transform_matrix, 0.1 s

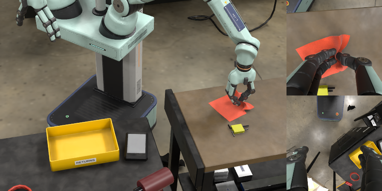R 522 100 352, 0 0 -100, 0 100 0, 152, tips 0 -92 177, 15 90 178, -15 90 178. L 117 828 21, 0 0 -100, -71 71 0, 0, tips 0 16 174, 15 -2 176, -15 -1 177. Camera 1651 1277 1405, -64 -39 -66, -53 85 1
right matrix: -1.000 0.001 0.000 0.522 0.001 1.000 0.001 0.100 0.000 0.001 -1.000 0.352; gripper: 0.152; thumb: 0.000 -0.092 0.177; index: 0.015 0.090 0.178; middle: -0.015 0.090 0.178
left matrix: -0.709 -0.705 -0.004 0.117 -0.705 0.709 0.003 0.828 0.000 0.005 -1.000 0.021; gripper: 0.000; thumb: 0.000 0.016 0.174; index: 0.015 -0.002 0.176; middle: -0.015 -0.001 0.177

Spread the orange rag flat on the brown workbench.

right matrix: -1.000 0.001 0.000 0.522 0.001 1.000 0.001 0.101 0.000 0.001 -1.000 0.352
left matrix: -0.709 -0.705 -0.001 0.120 -0.705 0.709 -0.001 0.825 0.002 0.000 -1.000 0.015; thumb: 0.000 0.012 0.173; index: 0.015 -0.005 0.175; middle: -0.015 -0.005 0.176
